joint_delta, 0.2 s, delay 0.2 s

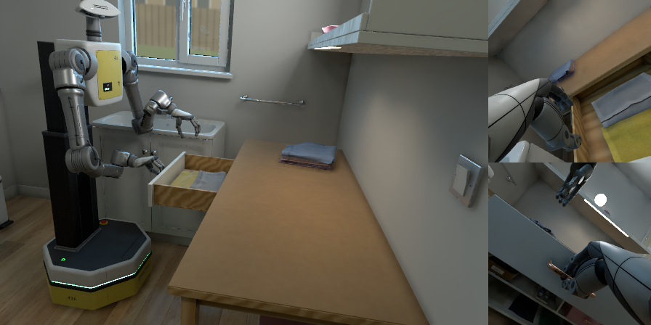R joints 14 18 -96 86 -69 -91 113, 375 12 713, 71 0 -71, 71 1 71, 0, tips 18 44 133, 27 55 134, 6 53 134, -11 57 131. L joints 4 18 -45 136 -28 -94 50, 468 148 902, 25 3 -97, -96 -14 -26, 60, tips 12 -13 134, 25 -89 136, 7 -89 136, -11 -90 131. Torso joints 755. Base. Camera 959 -1497 1363, -11 94 -33, 99 14 8

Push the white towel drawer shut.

R520500522495517525499500t504530485i494486493m500494497r499497498 L501500501497502502501500t500500500i500499500r500501501 B500500500
